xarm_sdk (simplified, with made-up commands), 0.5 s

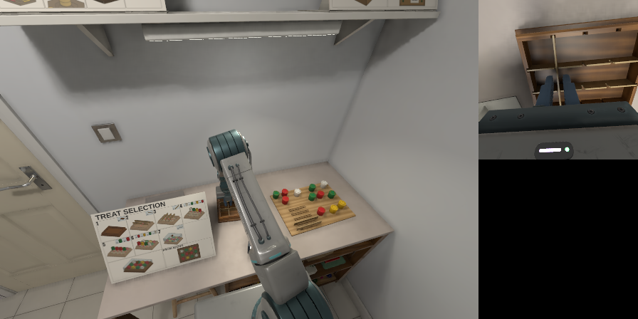R 603 41 48, 1 0 -100, -11 -99 0, 15. Base. Head -14 40. Camera 6 130 856, 74 -19 -64, -24 -97 0
arm.set_servo_cartesian([602.6, 41.1, 48.3, 179.9, -0.6, -6.1])
arm.set_gripper_position(119)
base.move(0.0, 0.0, 0.0)
head.move(-14.0, 40.0)

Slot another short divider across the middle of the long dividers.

arm.set_servo_cartesian([566.1, -34.3, 75.5, 179.9, -0.7, -21.2])
